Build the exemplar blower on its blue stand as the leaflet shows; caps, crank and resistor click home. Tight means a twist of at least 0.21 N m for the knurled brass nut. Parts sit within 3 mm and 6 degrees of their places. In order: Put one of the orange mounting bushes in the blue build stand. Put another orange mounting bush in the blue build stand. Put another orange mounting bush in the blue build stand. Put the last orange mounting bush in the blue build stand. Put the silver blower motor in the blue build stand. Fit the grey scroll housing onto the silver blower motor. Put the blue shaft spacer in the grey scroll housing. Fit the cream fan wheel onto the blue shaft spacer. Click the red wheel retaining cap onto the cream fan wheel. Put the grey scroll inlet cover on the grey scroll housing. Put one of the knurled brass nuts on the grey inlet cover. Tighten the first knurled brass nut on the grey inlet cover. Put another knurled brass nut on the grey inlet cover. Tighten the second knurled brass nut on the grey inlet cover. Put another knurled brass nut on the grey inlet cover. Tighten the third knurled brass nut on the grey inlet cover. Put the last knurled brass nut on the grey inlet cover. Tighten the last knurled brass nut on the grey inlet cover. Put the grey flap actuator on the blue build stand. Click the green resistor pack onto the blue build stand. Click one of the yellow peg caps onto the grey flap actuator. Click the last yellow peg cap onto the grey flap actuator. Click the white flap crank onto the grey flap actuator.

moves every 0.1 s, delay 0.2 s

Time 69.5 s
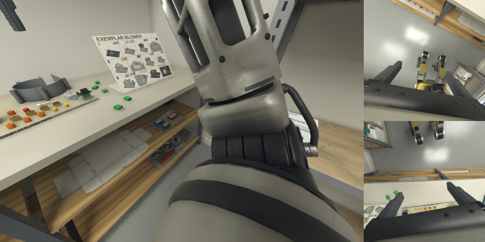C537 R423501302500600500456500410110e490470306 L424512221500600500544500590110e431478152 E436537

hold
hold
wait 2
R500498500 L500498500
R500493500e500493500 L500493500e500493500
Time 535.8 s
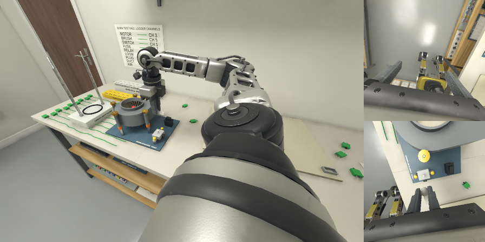C538 R473579368500600500537500593017e542533352 L425515217500600500540500592110e434479148 E434538

R499542499500502500500
R500548499
R500542500
R500532500
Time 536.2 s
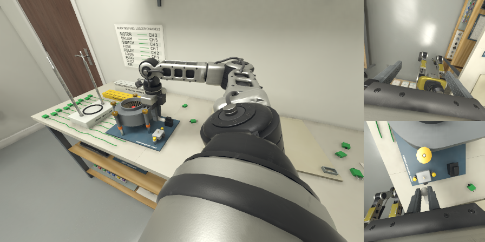C538 R473587368500600500538500593017e543534352 L425515217500600500540500592110e433479148 E434538

R500523500
R500512500
hold
hold
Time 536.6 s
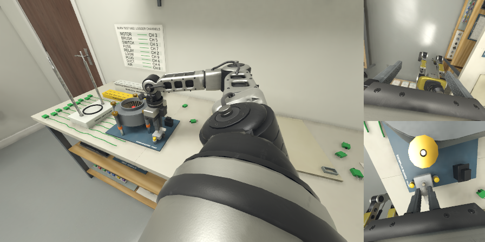C538 R473602368500600500538500592017e542536352 L425515217500600500540500592110e434479148 E434538

R500499500
hold
hold
hold
R500499499
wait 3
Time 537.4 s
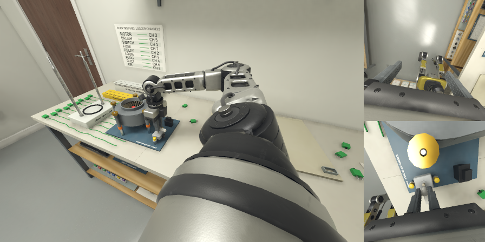C538 R473602368500600500538500592017e542536352 L425515217500600500540500592110e433479148 E434538

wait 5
R496503502
R493506504500501500500
R494506503
R498505502
R500504500
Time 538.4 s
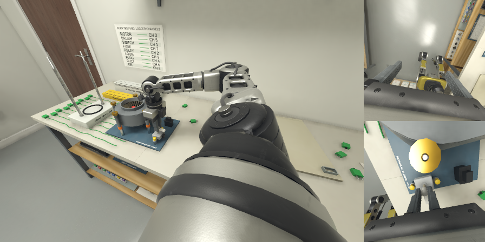C538 R471603368500600500538500592017e540537352 L425515217500600500540500592110e433479148 E434538

R500504500
R500504500
R500504500
R500503500
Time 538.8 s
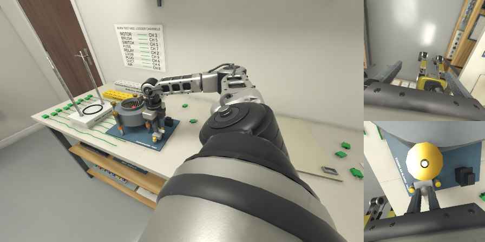C538 R471605369500600500539500592017e540538353 L425515217500600500540500592110e433479148 E434538

hold
hold
hold
R500504500
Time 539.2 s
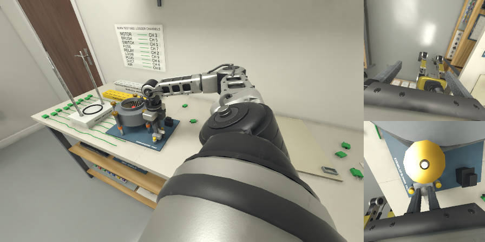C538 R471607369500600500539500592017e539538353 L425515217500600500540500592110e433479148 E434538

R500508500
R500509500
R500512500
R500516500
R500519500
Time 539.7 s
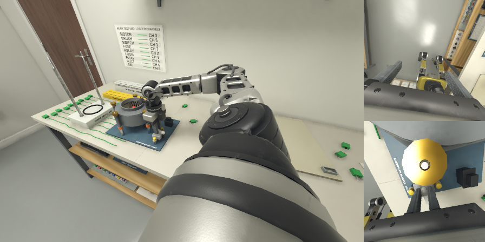C538 R470608369500600500539500592017e539538353 L425515217500600500540500592110e433479149 E434538

R500520500
hold
hold
R500514500
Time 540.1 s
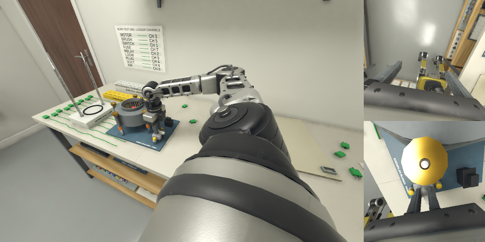C538 R470608370499600501539500592017e539539354 L425515217500600501540500592110e433479149 E434538

R500509500
R500504500
R500499500
R500498500
hold
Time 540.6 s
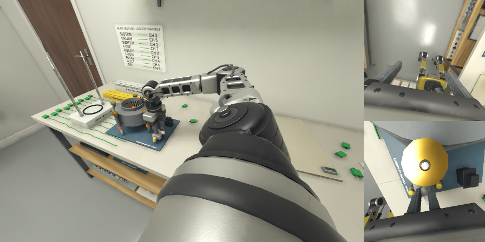C538 R470608369500600500539500592017e539538353 L425515217500600500540500592110e433479149 E434538

hold
hold
R500499500500500500511
hold
R500492500
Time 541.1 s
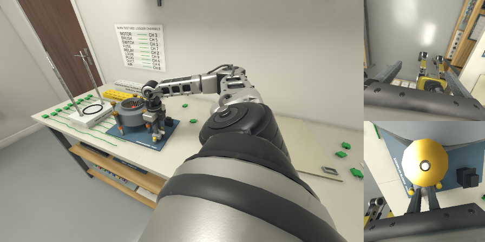C538 R471608369500600500539500592017e539538353 L425514217500600500540500592110e434479148 E434538

R500483500
R500467500
R501454500
R500447500
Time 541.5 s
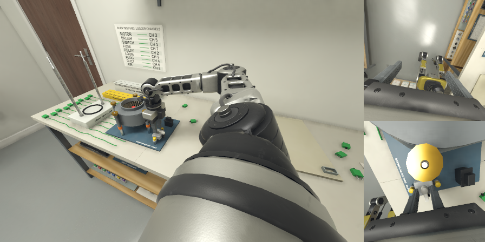C538 R470604369500600500539500592028e540537352 L425514217500600500540500592110e434479148 E434538

R500448500
R500451500
R500455500
R500465500
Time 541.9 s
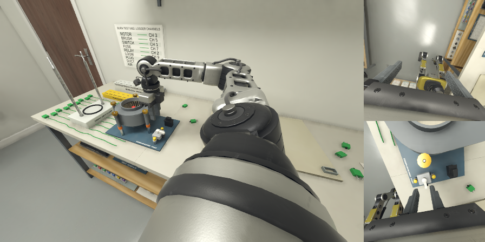C538 R471583369500600500539500592028e541535352 L425515217500600500540500592110e433479148 E434538

R500476500
R500488500
hold
hold
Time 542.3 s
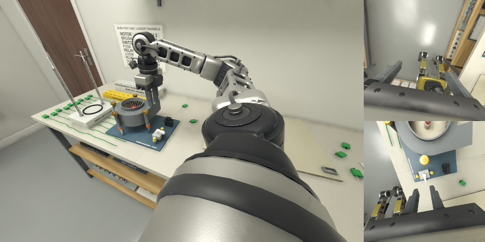C538 R471568369500600500539500592028e538534353 L425515217500600500540500592110e433479148 E434538

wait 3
R500501500
hold
R500501500
hold
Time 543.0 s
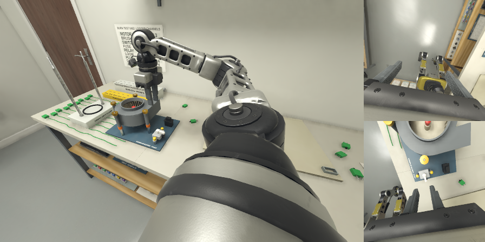C538 R471567369500600500539500592028e537534353 L425515217500600500540500592110e433479148 E434538

hold
hold
hold
hold
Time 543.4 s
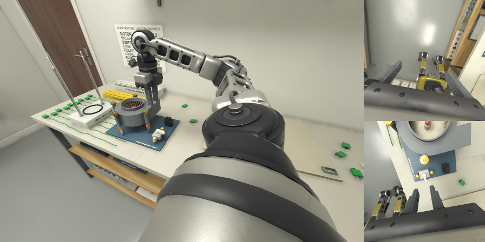C538 R471567369500600500539500592028e537534353 L425515217500600500540500592110e433479148 E434538

hold
hold
